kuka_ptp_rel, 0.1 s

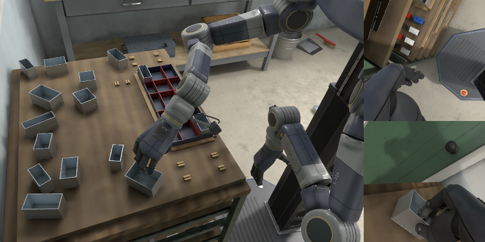R joints 7 68 -82 80 35 -55 27, 559 116 952, 29 -2 -96, 64 75 18, 0, tips 15 38 124, 24 51 126, 6 53 125, -10 40 66, -21 39 59. L joints 51 37 -130 125 29 -104 75, 140 90 820, -60 23 -76, -75 15 64, 96, tips 15 12 123, 21 -106 124, 4 -106 125, -13 -107 122, -28 -104 102. Torso joints 604. Base. Camera 599 569 1576, -18 -69 -70, -98 19 6

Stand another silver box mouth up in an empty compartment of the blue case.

R: PTP_REL {A1 3.72, A2 -0.49, A3 -0.55, A4 4.27, A5 -1.16, A6 -1.75, A7 1.25}
R: SET_thumb({thumb_x 0.4, thumb_y 2.2, thumb_z -0.9})
R: SET_index({index_x -0.2, index_y -1.1, index_z 0.1})
R: SET_middle({middle_x -0.1, middle_y -1.4, middle_z -0.5})
L: PTP_REL {A1 0.07, A2 0.07, A3 -0.08, A4 -0.01, A5 0.01, A6 0.11, A7 -0.02}
